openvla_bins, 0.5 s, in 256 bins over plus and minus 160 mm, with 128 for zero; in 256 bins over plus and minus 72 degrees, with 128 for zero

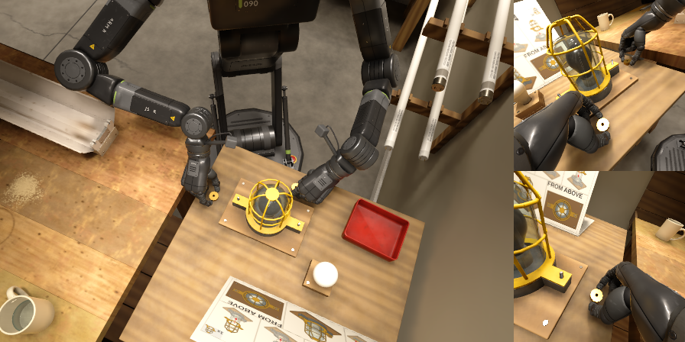R -124 68 994, 28 51 81, -40 83 -39, 16, tips 17 26 124, 15 69 125, 6 45 64, -10 43 56, -22 41 51. L 116 48 1012, -30 17 94, 65 -68 33, 17, tips 16 -25 124, 17 -69 125, 6 -45 63, -10 -42 56, -22 -42 51. Base. Camera 947, 4 -40 -91

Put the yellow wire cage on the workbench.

128 128 128 128 128 128 72 127 125 128 128 130 128 128 127 134 128 126 133 129 127 133 128 128 128 128 128 128 71 127 131 128 127 125 128 128 129 136 128 129 132 128 130 133 128 128 128
